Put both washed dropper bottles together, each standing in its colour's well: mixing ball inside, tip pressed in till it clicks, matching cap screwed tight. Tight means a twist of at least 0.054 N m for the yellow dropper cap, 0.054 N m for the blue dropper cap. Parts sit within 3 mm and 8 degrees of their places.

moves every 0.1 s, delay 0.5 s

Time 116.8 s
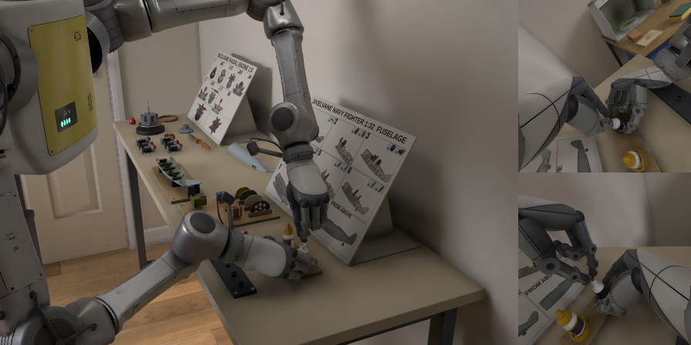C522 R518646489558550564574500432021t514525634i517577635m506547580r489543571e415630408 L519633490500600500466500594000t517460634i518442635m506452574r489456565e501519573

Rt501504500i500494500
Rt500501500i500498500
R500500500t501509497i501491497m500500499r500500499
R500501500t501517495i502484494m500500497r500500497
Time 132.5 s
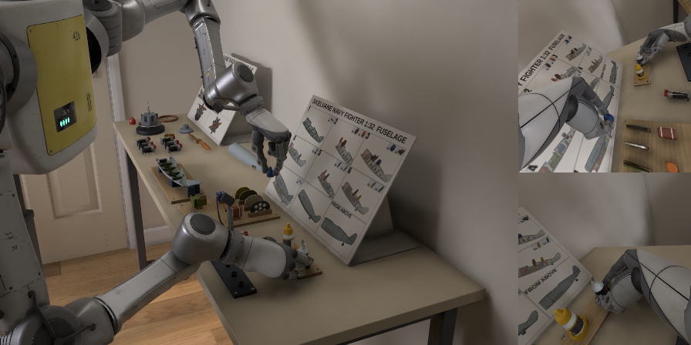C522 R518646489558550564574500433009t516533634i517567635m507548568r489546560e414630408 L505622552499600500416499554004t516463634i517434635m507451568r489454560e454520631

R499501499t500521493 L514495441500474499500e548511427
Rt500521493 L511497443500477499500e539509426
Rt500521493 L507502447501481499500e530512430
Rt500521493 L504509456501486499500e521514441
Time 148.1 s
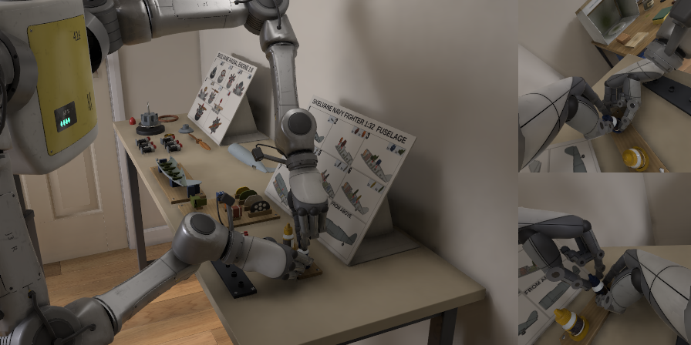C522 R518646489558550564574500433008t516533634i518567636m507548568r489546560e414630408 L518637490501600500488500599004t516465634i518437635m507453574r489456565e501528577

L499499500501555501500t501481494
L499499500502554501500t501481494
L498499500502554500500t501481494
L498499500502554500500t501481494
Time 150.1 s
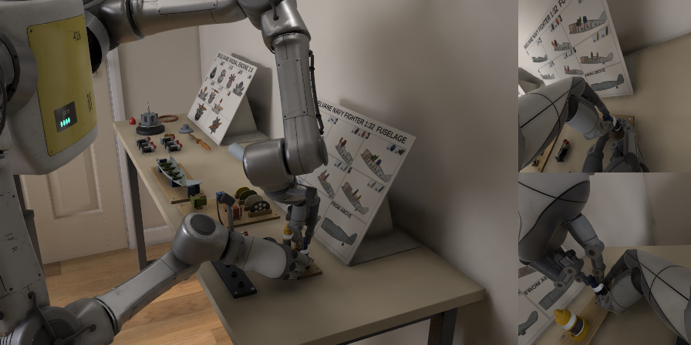C522 R518646489558550564574501433009t516533634i517566635m507548568r489546560e414630409 L519637491500600500438500421004t516465634i518437635m507452568r489453560e501518520

Lt501482494
Lt501482494i502517493
Lt501482494i502518493
Rt504516495i502486495 Lt501486496i502514495
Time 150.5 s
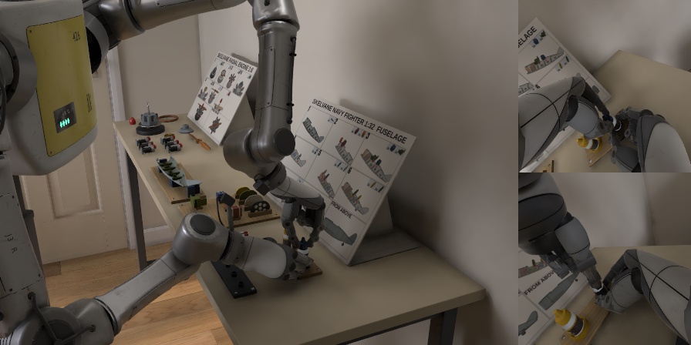C522 R518646489558550564574501433009t516532634i517566635m507548568r489546560e414630409 L519637490500600500401500487004t516465634i518437635m507452568r489453560e500510525

Rt502506499i501495499 Lt500495499i501505499
Rt500499500i500501500 Lt500501500i501500500
Li501499500
Rt500499500i500501500 L499499500t500501500
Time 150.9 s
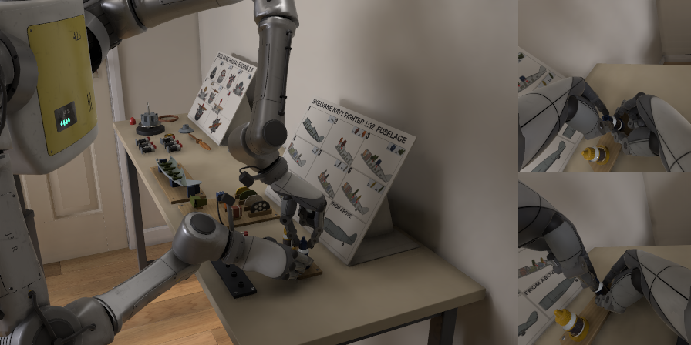C522 R518646489558550564574501432009t516532634i517566635m507548568r489546560e414630409 L519637490500600500401500516004t516465634i517436636m507452568r489453560e501509531

Rt500499500 Li500499500
Rt500497500i500502500 Lt500503500i500498500
Rt499493500i500507500m500499503r500499503 Lt499507499i499493499m500501503r500501503
Rt498489500i499512500m500499505r500498506 Lt499510499i499490499m500503505r500503506
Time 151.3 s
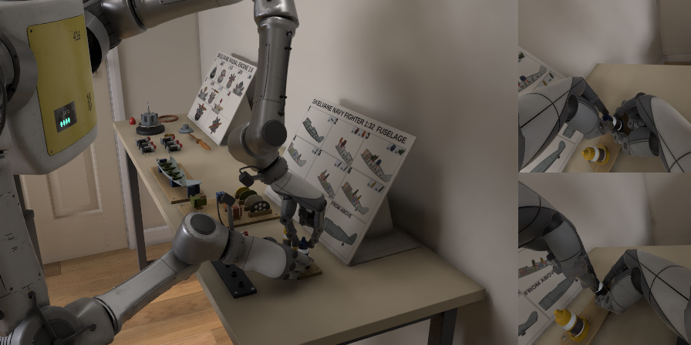C522 R518646489558550564574500432010t515531634i517567635m507548568r489546560e414630409 L519637491500600500401500516006t516465634i517435636m507452568r489453560e501509531

Rt498485499i500513500m500497506r500498508 Lt499510500i499489500m500501508r500503507
Rt499490499i500508500m500499508r500498507 Lt499505500m500500505r500502507
Rt500497500m500500507r500499505 Lm500499506r500501505
Rt500502500r500500503 Lm500500505
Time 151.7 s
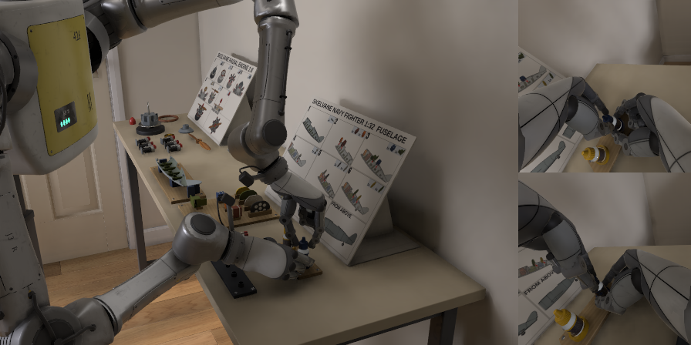C522 R518646489558550564574501432013t515530634i517569635m507548568r489546560e414630409 L519637490500600500401500516009t515468634i518433636m507452568r489453560e501509531

Rm500501503 Lm500500504r500500502
Rr500500501
hold
R498498499 L499498501
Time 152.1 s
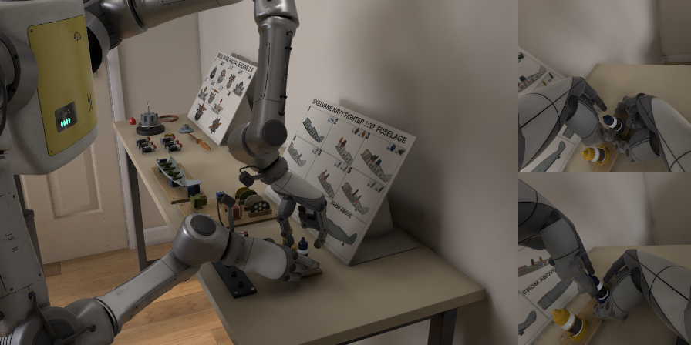C522 R518647489558550564574500432031t513516634i516582635m507546574r489544568e414630409 L519637490500600500401500516024t514478634i517422635m507453575r489456567e501509531

R493494495 L499491500
R488488489 L499483500
R483482483e490497481 L499474500
R480479479e489496477 L499468500
R480479479e487495478 L499465500
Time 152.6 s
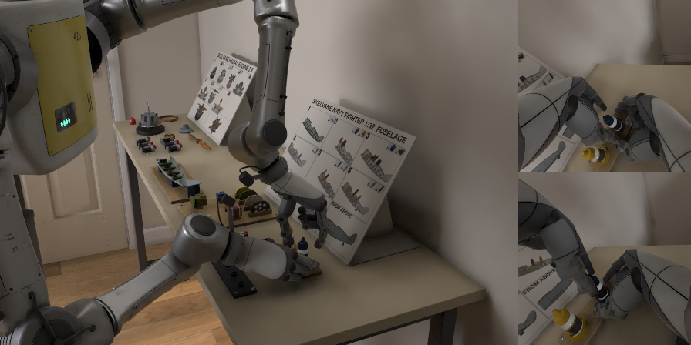C522 R518647489558550564574500432031t513518634i516582635m507547580r489543571e414630409 L519637490500600500401500516024t514478634i517421636m507453580r489457571e501509531

R481481480e487495481 L499466500
R485484484e490496484 L499469501
R489488489e493497488 L499472501
R494493495e497498494 L500477501
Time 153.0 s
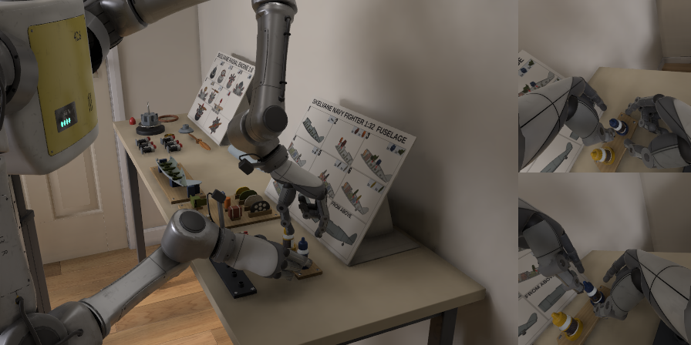C522 R513641483558550564574500432031t513518634i516582635m507547580r489543571e411630404 L519629490500600500401500516024t514478634i517421636m507453580r489457571e500503532

Re500499498 L499483501
L499491501
L499496501
R499499500
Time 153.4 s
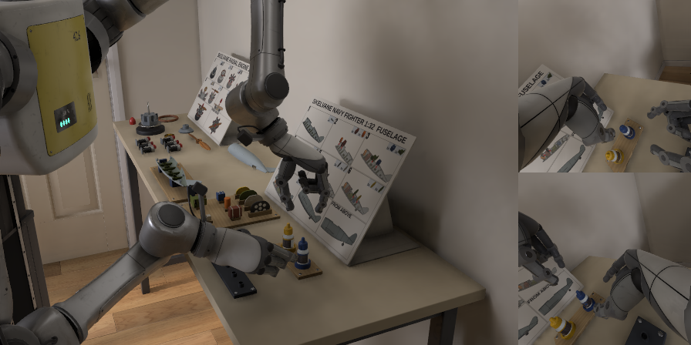C522 R506635476558550564574500433031t513518634i516582635m507547580r489543571e405628395 L519617490500600500401500516024t514478634i517421636m507453580r489457571e495490534

hold
hold
hold
hold
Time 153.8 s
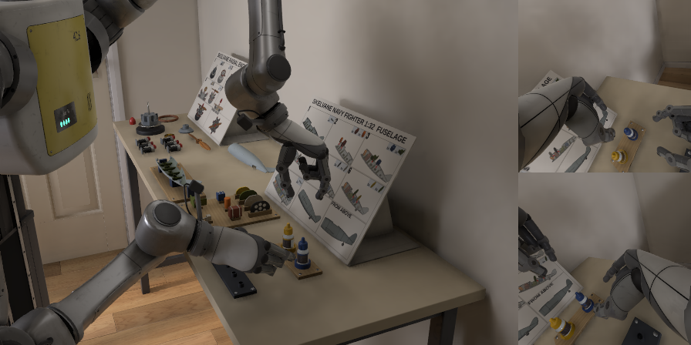C522 R505633475558550564574500432031t513518634i516582635m507547580r489543571e404628394 L519610490500600500401500516024t514478634i517421636m507453580r489457571e491483535

hold
hold
hold
hold
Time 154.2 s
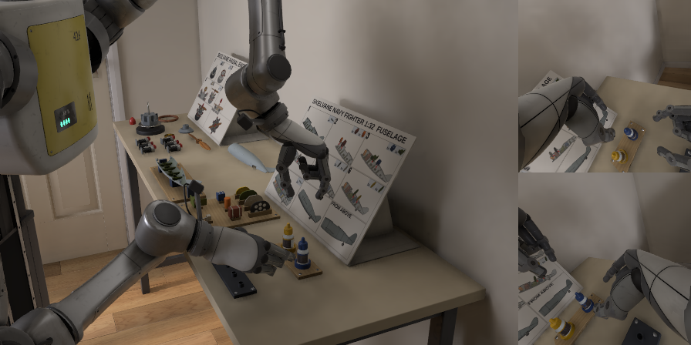C522 R505633475558550564574500432031t513518634i516582635m507547580r489543571e404627394 L519609490500600500401500516024t514478634i517421636m507453580r489457571e491483535

hold
hold
hold
hold
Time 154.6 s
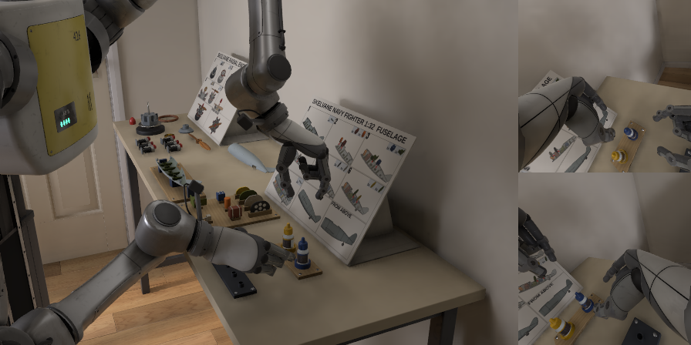C522 R505633475558550564574500432031t513518634i516582635m507547580r489543571e404627394 L519609490500600500401500516024t514478634i517421636m507453580r489457571e491483535

done
